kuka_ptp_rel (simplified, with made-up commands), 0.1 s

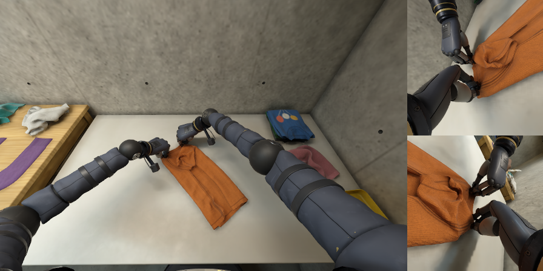R joints 62 -7 -70 25 102 -55 -99, 629 96 19, 25 15 -96, -27 96 8, 0, tips 16 47 124, 27 57 126, 6 47 125, -12 47 121, -27 49 109. L joints 31 44 -51 98 40 -46 1, 552 189 18, 17 8 -98, -75 66 -7, 0, tips 13 -42 125, 23 -52 126, 7 -48 126, -13 -46 122, -27 -49 109. Torso joints 718. Base. Head 0 49. Camera 126 0 647, 66 0 -75, 0 -100 0

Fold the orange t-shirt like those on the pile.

R: PTP_REL {A1 0.04, A2 -0.16, A3 0.05, A4 -0.32, A5 0.05, A6 -0.05, A7 -0.17}
R: GRIP(0.2)
L: PTP_REL {A1 0.02, A2 0.00, A3 -0.01, A4 -0.06, A5 0.06, A6 0.03, A7 -0.05}
